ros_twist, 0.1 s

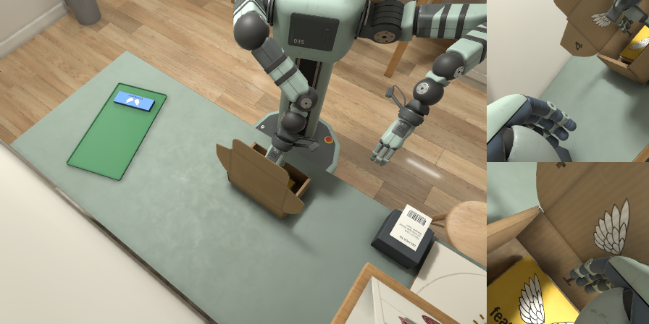R 547 -25 908, 5 -2 -100, 91 -41 5, 81, tips 13 -14 101, 18 93 102, 3 94 103, -11 94 100. L 451 261 1015, 13 -8 -99, -90 41 -15, 44, tips 13 -11 105, 18 -68 105, 3 -68 105, -10 -68 102. Base. Camera 1027 35 1878, -46 -15 -88, -25 97 -3

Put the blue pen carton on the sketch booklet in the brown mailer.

right_twist: {linear: {x: -0.044, y: -0.021, z: 0.129}, angular: {x: -0.03, y: -0.25, z: 0.00}}
right_gripper: {position: 0.081}
right_thumb: {thumb_x: 0.000, thumb_y: 0.000, thumb_z: 0.000}
right_index: {index_x: 0.000, index_y: 0.000, index_z: 0.000}
right_middle: {middle_x: 0.000, middle_y: 0.000, middle_z: 0.000}
right_ring: {ring_x: 0.000, ring_y: 0.000, ring_z: 0.000}
left_twist: {linear: {x: 0.000, y: 0.000, z: 0.000}, angular: {x: 0.00, y: 0.00, z: 0.00}}
left_gripper: {position: 0.044}
left_thumb: {thumb_x: 0.000, thumb_y: 0.000, thumb_z: 0.000}
left_index: {index_x: 0.000, index_y: 0.000, index_z: 0.000}
left_middle: {middle_x: 0.000, middle_y: 0.000, middle_z: 0.000}
left_ring: {ring_x: 0.000, ring_y: 0.000, ring_z: 0.000}
cmd_vel: {linear: {x: 0.000, y: 0.000}, angular: {z: 0.00}}
